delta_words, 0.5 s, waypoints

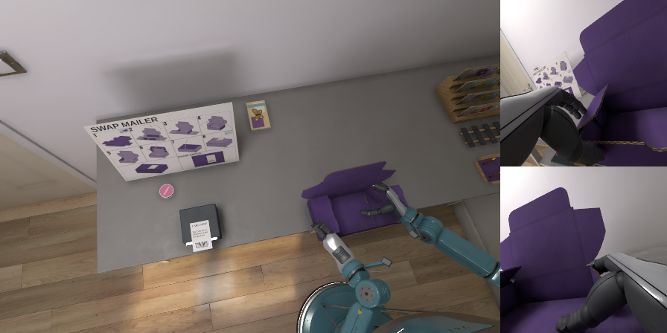R 400 987 265, -91 40 11, -3 -34 94, 81, tips 21 -1 124, 21 95 125, 4 95 125. L 248 942 136, -6 87 50, 69 40 -60, 65, tips 14 -7 124, 21 -86 125, 4 -86 125. Base. Camera 1812, 0 93 36, 100 0 0

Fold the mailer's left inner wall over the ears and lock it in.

R down 12 away 1 tipaway 1 tipright 1 open 1t475500497i499499500m500500500 L right 34 down 2 away 18 tipnear 6 ccw 1 tipleft 7 close 5t502494500i500502501m500502500 B500500500
